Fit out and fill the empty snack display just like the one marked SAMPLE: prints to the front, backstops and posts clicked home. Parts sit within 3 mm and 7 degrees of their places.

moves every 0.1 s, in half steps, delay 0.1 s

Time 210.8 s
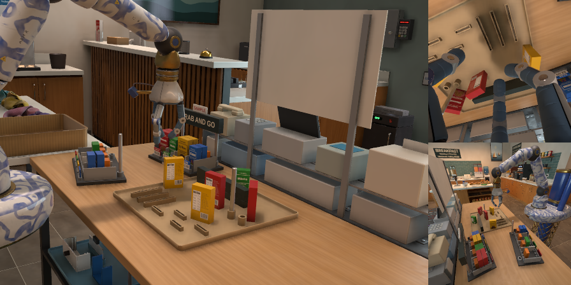C514 R469569549499600502526498597044t500442647i514508647m486508647e409478503

R595522405497526498500
R594530407498526499500
R586544414498524499500
R574558427498520499500
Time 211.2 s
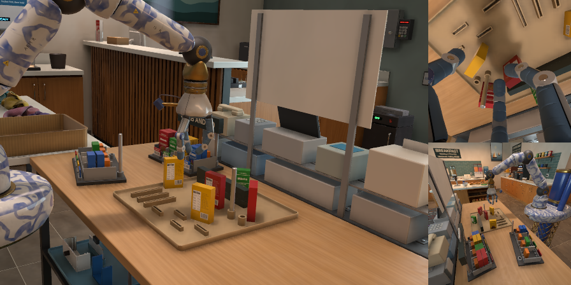C514 R489574529500600501544499590044t500442647i514508647m486508647e419483500

R546564454498514499500
R519556479
R503532495
R500512500
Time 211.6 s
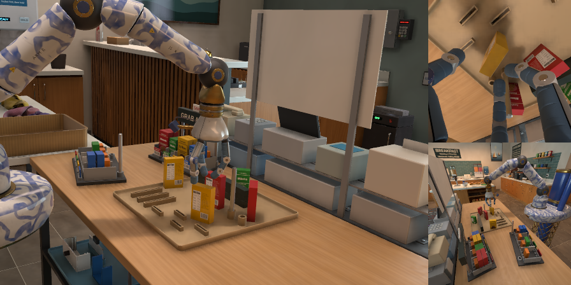C514 R499587518499600500553500585044t500442647i514508647m486508647e429491498

hold
hold
hold
hold
Rt500523500i504502500m495503500
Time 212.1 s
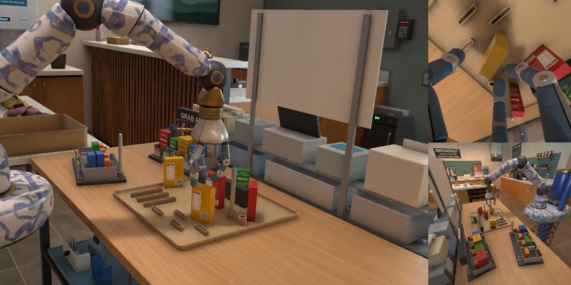C514 R499587518500600500553500585044t500442647i514508647m486508647e429491498

hold
Rt500520500
Rt500508499
hold
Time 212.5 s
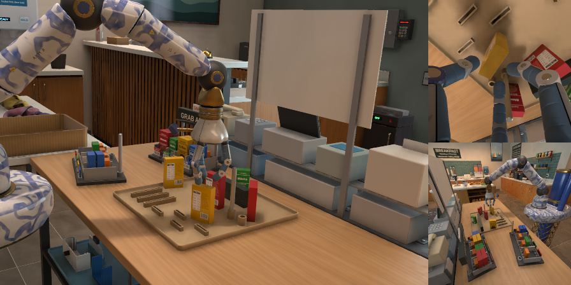C514 R499587518500600500553500585035t500463647i517510647m482510647e429491498

hold
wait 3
R498516499
R495532497500502500500
R497532498
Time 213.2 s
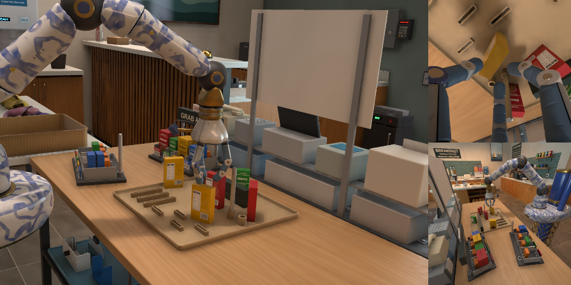C514 R499588518500600500553500585034t500466646i517510647m482510647e429491498

R498522499
R498512499
hold
R500500500
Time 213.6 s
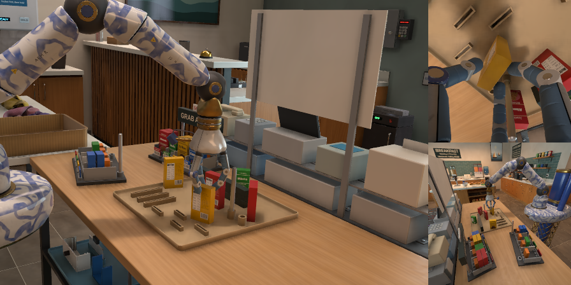C514 R499594517500600500553500585034t500466646i517510647m482510647e431493498

hold
Rt500509500i493495499m508496500
hold
Rm507496500
Rt500504500i495497499m505497499
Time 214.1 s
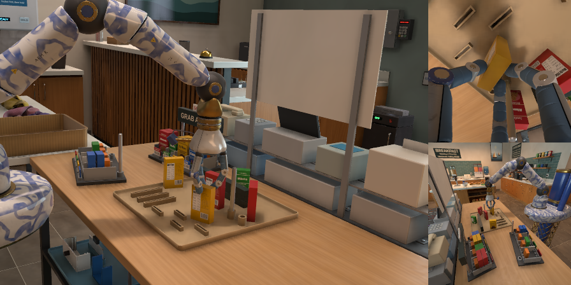C514 R499594517500600500553500585023t500473647i513508647m487508647e431493498

Rt500507499i493496499m506495498
Rt500509498i491494498m507494497
Rt500511497i491493497m508493496
Rt500512496i493492496m507492495
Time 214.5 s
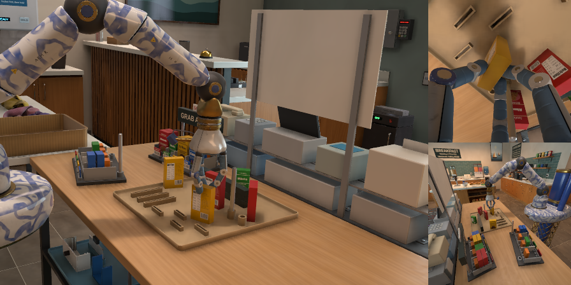C514 R499594517500600500553500585018t500473648i509507648m490507647e431493498

Rt500514495i495491495m506491495
hold
hold
R499470502
R498438503500498500500
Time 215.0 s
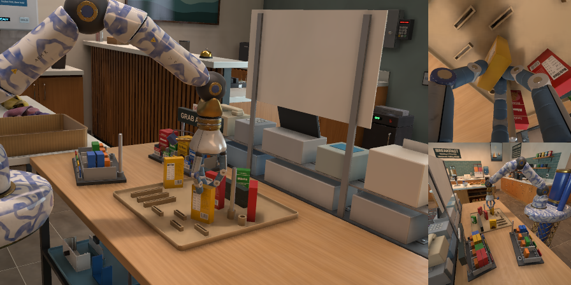C514 R499594517500600500553500585016t500474648i508507647m491507647e431493498

R489404509500490500500
R478388519500482500500
R460384533502470501500
R443390548501456503500
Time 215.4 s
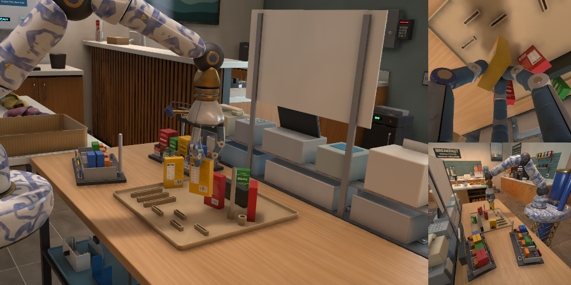C514 R495573520501600500546500589016t500474648i508506647m491507647e424486497

R427406559499444502500
R416424569499436502500
R408442577501428503500
R402458583501424503500
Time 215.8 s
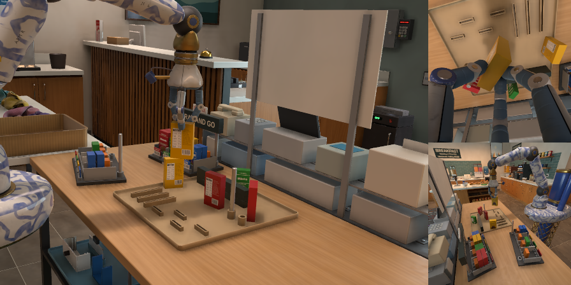C514 R482557531501600500512500599016t500474648i508506647m491507647e411477497

R396472584499422502500
R396480584499420502500
R395488585501420503500
R396494584501420503500
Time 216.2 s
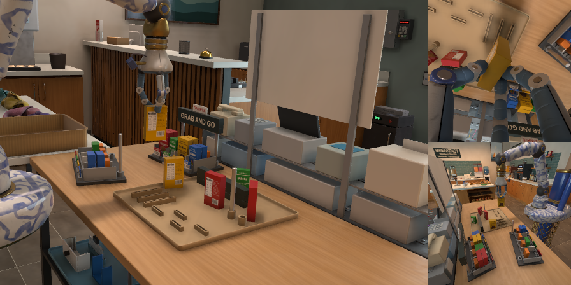C514 R458550551501600499450501587016t500474648i508506647m491506647e400473498

R396498584501420503500
R396502584502420501500
R396504584500422500500
R396506584500422500500
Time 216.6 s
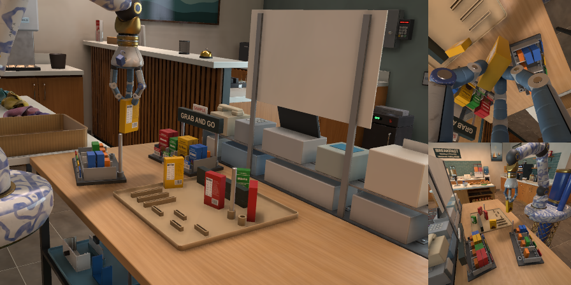C514 R437550568501600499411501545016t500474648i508506647m491506647e395472502

R396510584502422501500
R397516582502422501500
R403526577500426500500
R416540569500436500500
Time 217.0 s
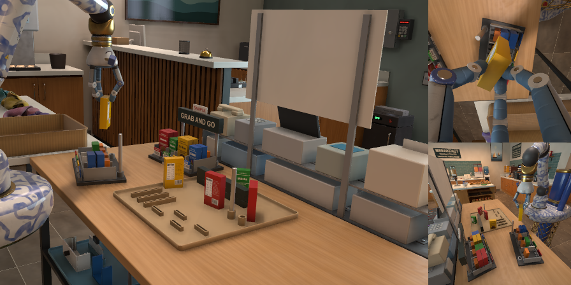C514 R415552585502600498401502490016t500474648i508506647m491506647e395473509

R446554543502460501500
R480562515502484501500
R497560501
R501552498
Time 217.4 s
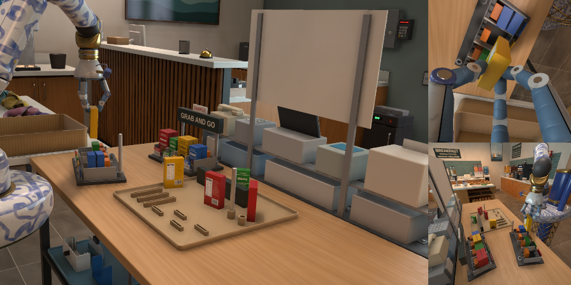C514 R406564593502600498406502465016t500474648i508506647m491506646e398478517

R501530498
R501510498
hold
hold
R500500500
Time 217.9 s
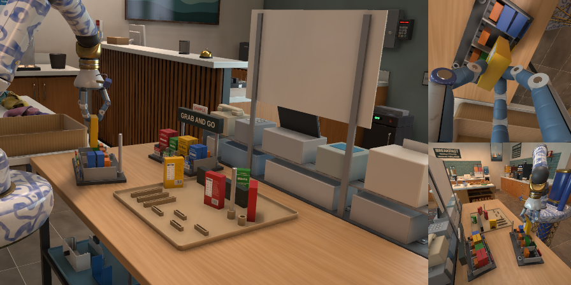C514 R406569593502600499406501465016t500474648i508506647m491506646e399479519

R500502500
R503518499504500498500
R504536498506500495500
R502544497
R500538500
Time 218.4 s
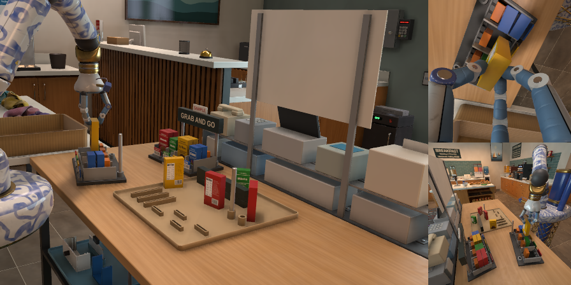C514 R406574593504600501406504465016t500474648i508506647m491506646e399479519

R500524500
hold
hold
hold
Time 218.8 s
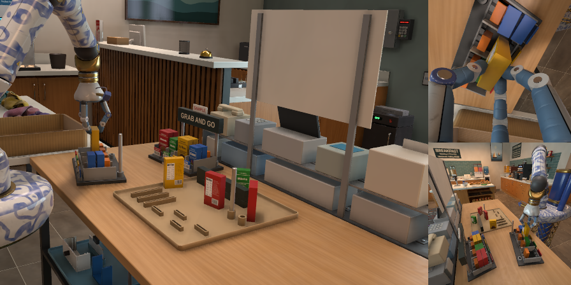C514 R406579593504600501406504465016t500474648i508506647m491506646e400480521

R503512499
R504528501
R506538502
R508538503501500498500
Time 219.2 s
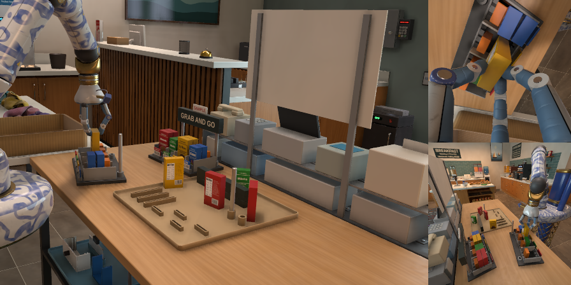C514 R407582593504600501406505465016t500474648i508506647m491506646e401481522

R506534502
R504528501
R503522499
R502516501
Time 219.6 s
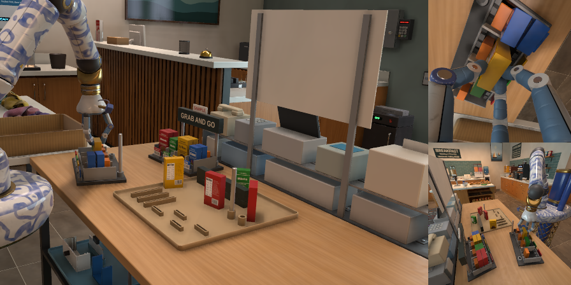C514 R408589594505600502406505465016t500474648i508506647m491506646e403484525

R500508500
hold
hold
Rt500485499i507504499m493504499
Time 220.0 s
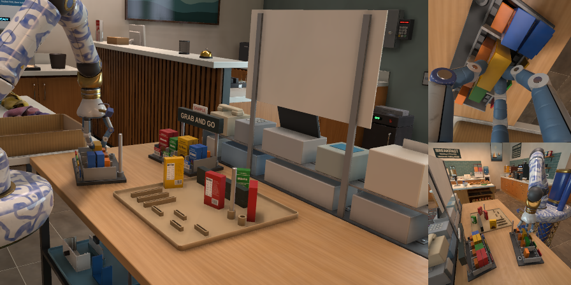C514 R408592594505600502406505465016t500474648i508506647m491506646e404485526

Rt500487499
Rt500488498
R500500500t500494499i508505501m492505501
Rt500502500i505502501m495502501
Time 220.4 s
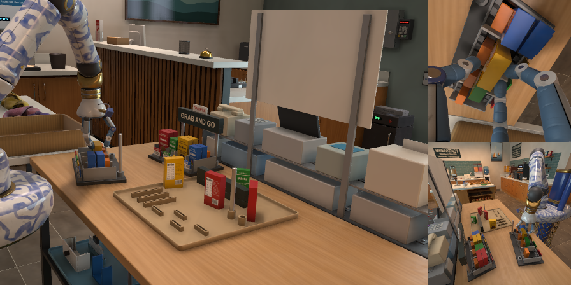C514 R408592594505600502406505465030t500463647i512509646m487509645e404485526

Rt500505501m497500501
hold
Rt500503500i500499500
hold
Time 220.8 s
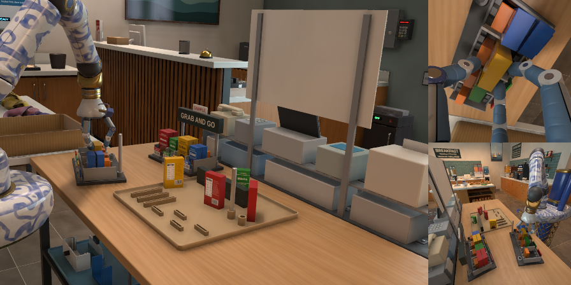C514 R408592594505600502406505465037t500464647i518511647m481511646e404485526

Rt500501500
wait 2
R503470499
R508440498
R530416492502502501500
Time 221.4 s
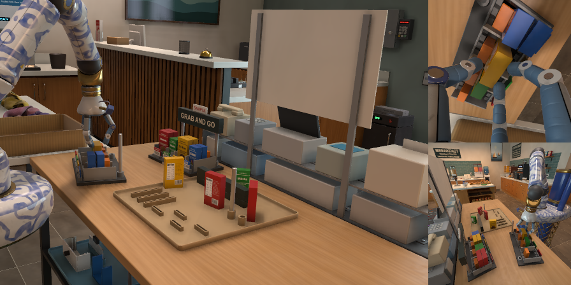C514 R409588594505600502406505465035t500466647i518511646m481511647e403484525

R557412484502506501500
R592432476503510502500
R614464469505514503500
R628488467506514502500
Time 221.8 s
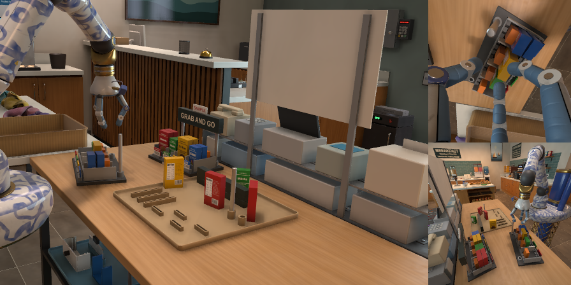C514 R420573591505600504405506469035t500466647i518511646m481511647e403479516

R631498464506514502500
R629500465506514502500
R630502463506516499500
R625502463506514499500
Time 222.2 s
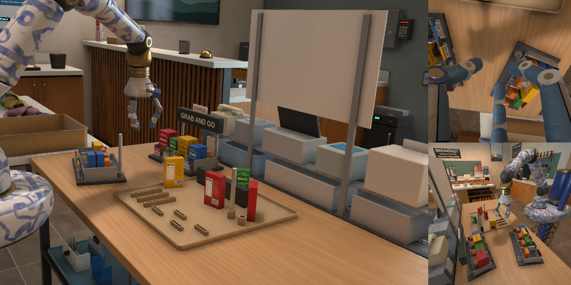C514 R450572583503600508402504481035t500466647i518511646m481511647e412482511

R627502464506514499500
R626504465507514500500
R628506467508514498500
R629510465507514497500
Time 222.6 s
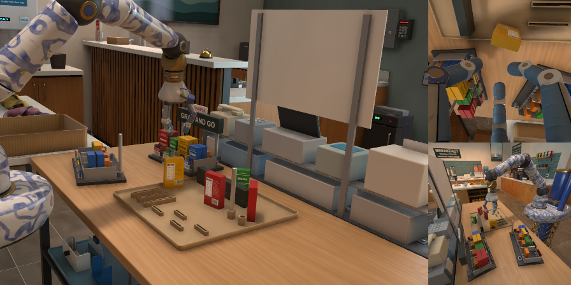C514 R473572576503599511401504490035t500466647i518511646m481510647e423489508

R623516466506514499500
R622524468507514497500
R620532471507514497500
R610550474505514496500
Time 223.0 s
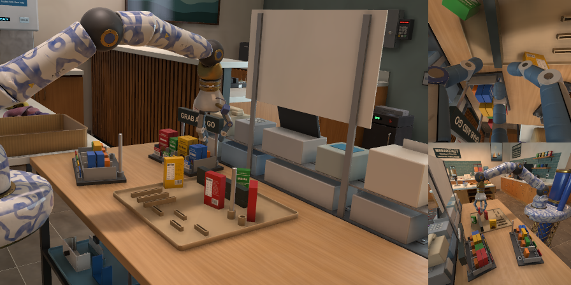C514 R503576568505599516400504501035t500466647i518510646m481510647e436502508

R594566480504510498500
R558564489502506497500
R526554498
R505530503
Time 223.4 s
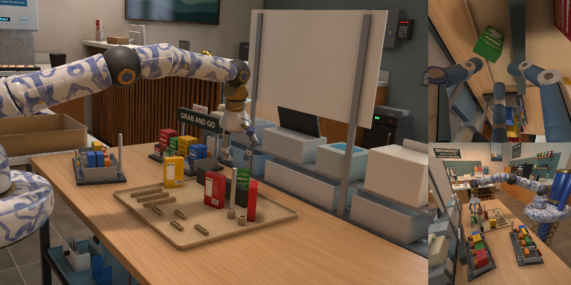C514 R520588564506598518400504508035t500466647i518510646m481510647e446522512

R501512503
hold
hold
hold
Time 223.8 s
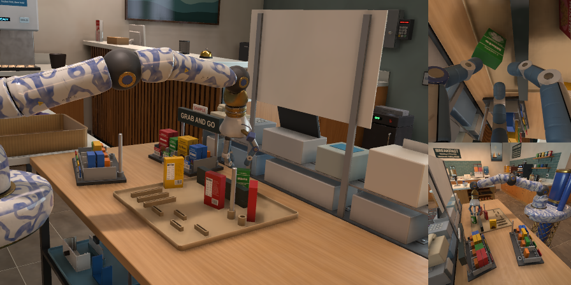C514 R520591565507598518400505508035t500466647i518510646m481510647e446524512

hold
Rt500478500i496497500m505497500
Rt500477500
Rt500478499
Rt500490499i498499500
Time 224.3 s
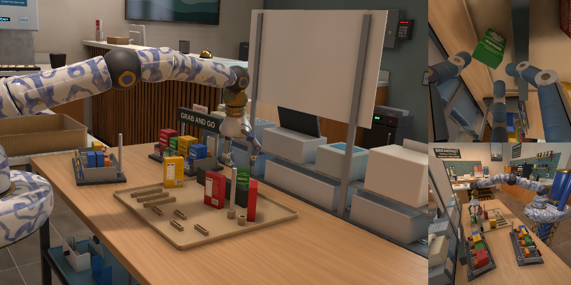C514 R520591565507598518400506508041t500450647i515509647m484509647e446524512

hold
hold
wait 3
R502516501500504500500
R504532501500506500500
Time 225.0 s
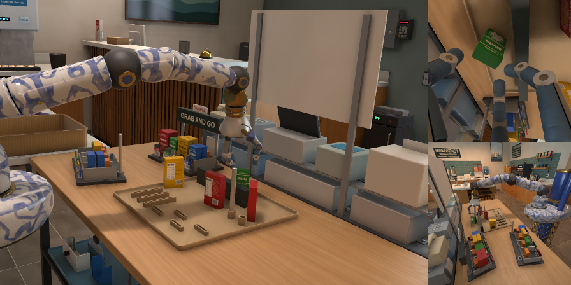C514 R520591565507598518400506508045t500440646i514508647m486508646e446524512

R504534501
R502524501
hold
hold
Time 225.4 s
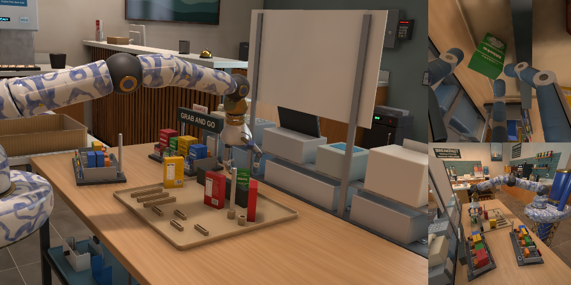C514 R521596565507598518401505511045t500440646i514508647m486508646e447527512

hold
hold
Rt500515500i493496500m507496500
hold
Rt500512500m506497500
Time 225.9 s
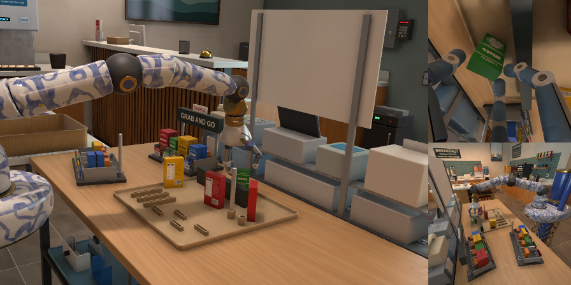C514 R521597565507598518401505511036t500447647i511506647m489506647e447527512

Rt500507500i496497499m504498499
Rt500510499i495496498m505496498
Rt500513499i493494497m507494497
Rt500515498i492492495m507492496
Rt500517497i492490494m508491495
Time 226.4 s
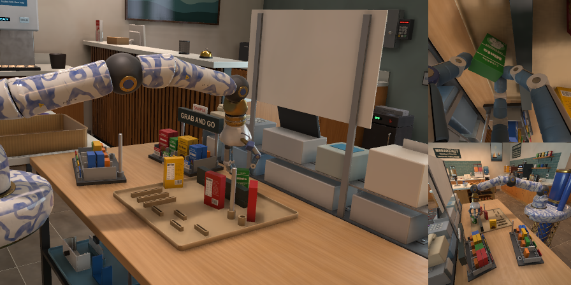C514 R521597565507598518401506511029t500453647i507506648m493506648e447527512

Rt500518497i492489493m508489494
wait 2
R497472498
R492440497
R483406500502502501500
R474386509502506501500
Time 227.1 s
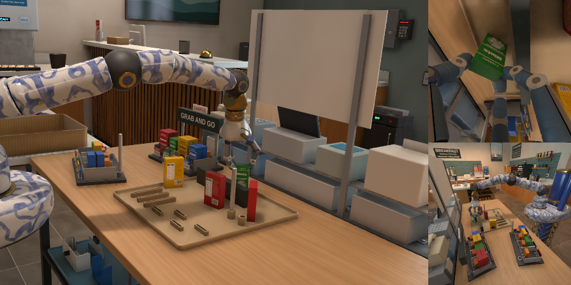C514 R520594565508598518401506511027t500453647i507506647m493505648e446523511

R460380523499508502500
R447392539499512502500
R432422563499518502500
R422454582501524503500
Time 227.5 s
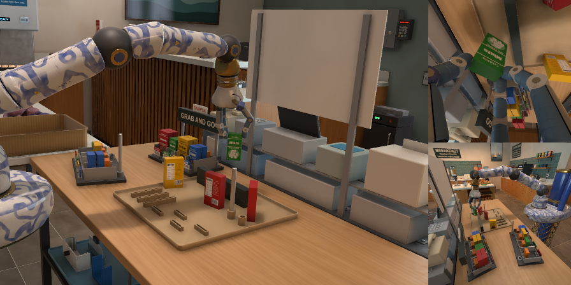C514 R512568569508598518402505517027t500453647i507506647m493505648e440511512

R415478595501526503500
R412492600501528503500
R412498600501528503500
R411500597502528501500
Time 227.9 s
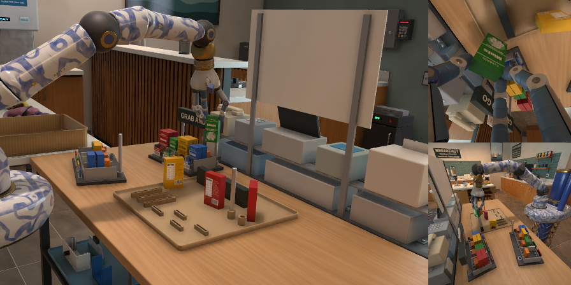C514 R495562588510598517406504535027t500453647i507506647m493505648e431503521

R405500588502528501500
R398500578501528503500
R390498568501530503500
R384498556502530501500
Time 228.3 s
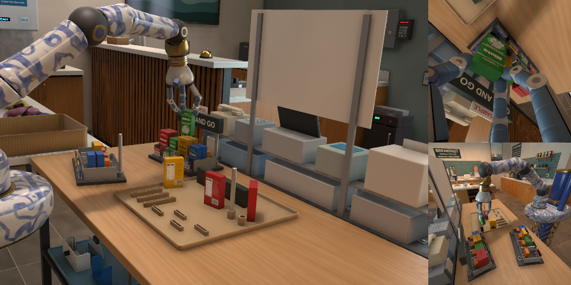C514 R478562605513598515414503552027t500453647i507506647m493505648e421501531

R375498540502532501500
R371498525502532501500
R371498508501530503500
R371498496501528503500
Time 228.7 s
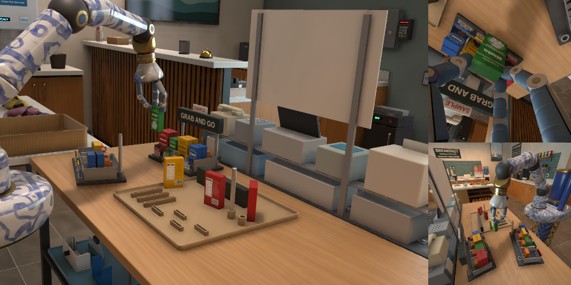C514 R453562616515598513428502570027t500453647i507506647m493505648e407493534

R370498488501528503500
R369498485501528503500
R369500485501528503500
R372508485499528502500
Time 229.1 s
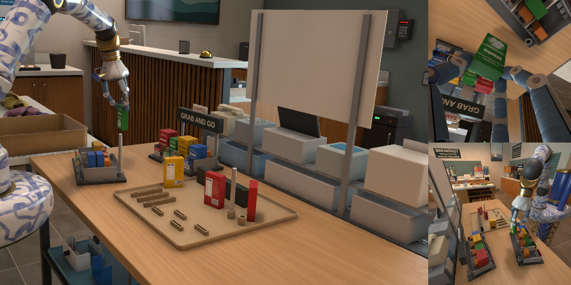C514 R422562614517598511447500584027t500453647i507506647m493505648e393484531

R385530487499526502500
R409550488500520500500
R447564492502512501500
R481566496
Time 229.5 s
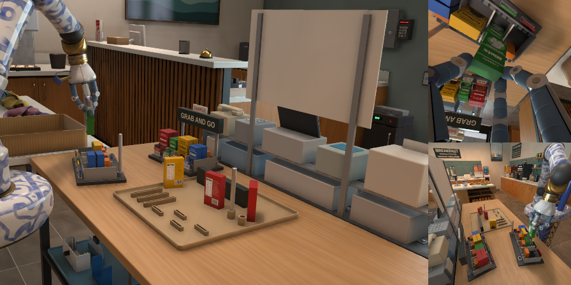C514 R398568612519598508463499593027t500453647i507506647m493505648e383481530

R498562499499500502500
R500550500
R500528500
hold
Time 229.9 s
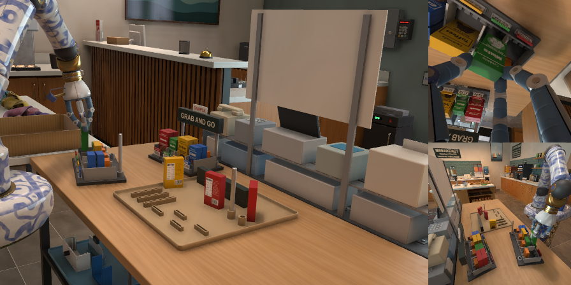C514 R395581611518598508464499593027t500453647i507506647m493505648e383484534

hold
hold
R504514498498500496500
R507528497495500494500
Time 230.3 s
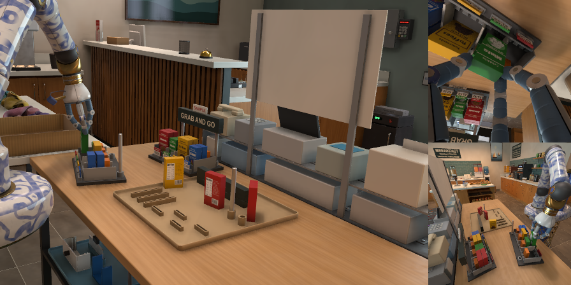C514 R395582611518598508464499593027t500453647i507506647m493505648e383484535

R509536501495500494500
R511536502
R507532500
R504528501
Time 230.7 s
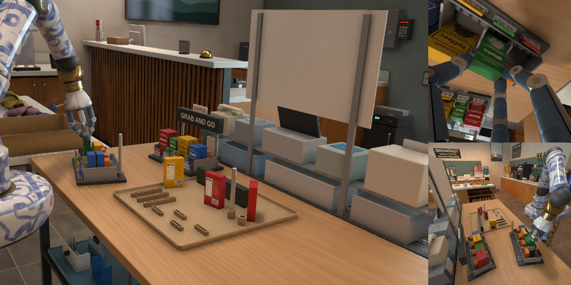C514 R397589611522598505464503593027t500453647i507506647m493505648e383487539

R502524501
R500520500
R501512498
R501504498
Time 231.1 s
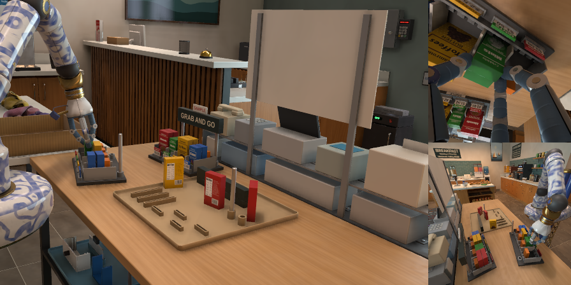C514 R398595612522597505464503593027t500453647i507506647m493505648e383489541

hold
hold
Rt500483500i507504500m493504500
Rt500474498
Rt500475497i507504500m493504500
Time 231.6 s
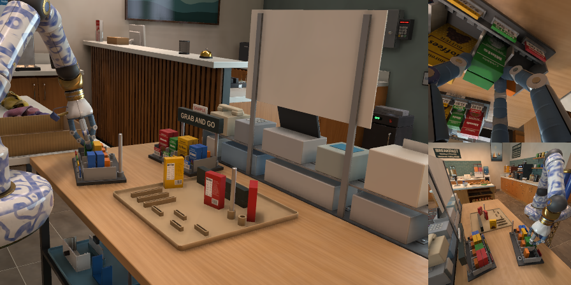C514 R398595612522597505464503593029t500452647i507506647m493505647e383489541

Rt500490498i505503501m495503501
Rt500507500i501500500m499500500
Rt500512502
Rt500510501
